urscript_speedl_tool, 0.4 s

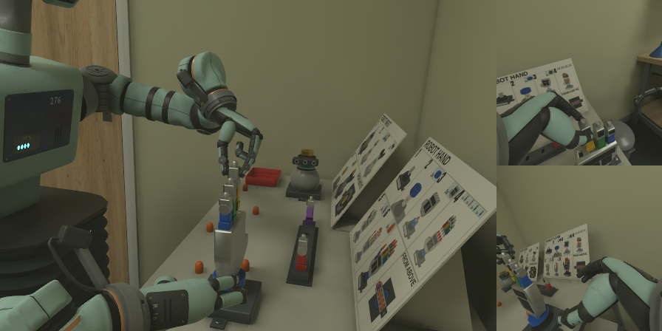R -46 259 408, 9 38 92, 99 -8 -7, 63, tips 12 1 104, 18 77 105, 3 77 105. L -13 170 602, -13 84 -52, -98 -3 19, 8, tips 13 -24 105, 14 -50 106, 6 -38 53. Base. Camera 411, 1 26 97, 100 -4 0

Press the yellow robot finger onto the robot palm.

speedl(in_tool([0.000, 0.000, 0.000, 0.00, 0.00, 0.00]), a=5) # right
rq_move(53) # right
set_thumb([0.000, 0.000, 0.000]) # right
set_index([0.000, 0.000, 0.000]) # right
set_middle([0.000, 0.000, 0.000]) # right
speedl(in_tool([-0.003, 0.000, 0.004, 0.00, 0.00, 0.00]), a=5) # left
rq_move(255) # left
set_thumb([0.000, 0.000, 0.000]) # left
set_index([0.000, 0.000, 0.000]) # left
set_middle([0.000, 0.000, 0.000]) # left
set_base([0.000, 0.000, 0.000])
